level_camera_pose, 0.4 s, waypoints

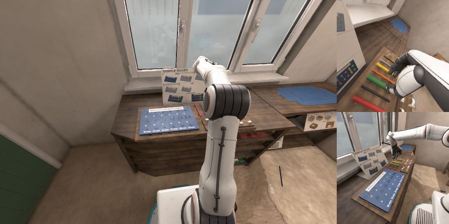R 324 493 698, 0 100 0, 99 0 13, 31, tips 21 40 177, 34 92 178, 9 93 178, -14 57 94, -30 55 85. Base. Head -7 42. Camera 627, 0 67 74, 100 0 0
R581623425500600500599500513031t500500500i500500500m500500500r500500500l500500500 B500500500 E500500

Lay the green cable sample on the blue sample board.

R581638425500600499599500512032t500501500i500501500m501500500
